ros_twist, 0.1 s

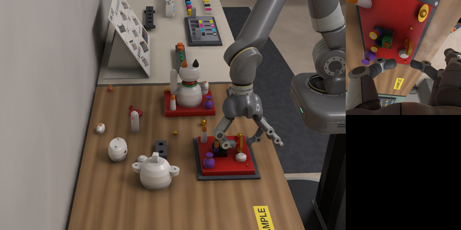R 399 266 76, -4 13 -99, -98 -19 2, 32, tips 0 -29 157, 30 108 169, 0 26 159, -30 112 167. Base. Camera 647 1365 904, -3 -84 -54, -100 4 0

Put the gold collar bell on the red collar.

twist: {linear: {x: 0.056, y: -0.054, z: 0.083}, angular: {x: -0.03, y: 0.04, z: -1.60}}
gripper: {position: 0.033}
thumb: {thumb_x: 0.000, thumb_y: 0.000, thumb_z: 0.000}
index: {index_x: 0.000, index_y: 0.041, index_z: -0.027}
middle: {middle_x: 0.000, middle_y: 0.000, middle_z: 0.000}
ring: {ring_x: 0.000, ring_y: 0.024, ring_z: -0.020}
cmd_vel: {linear: {x: 0.000, y: 0.000}, angular: {z: 0.00}}
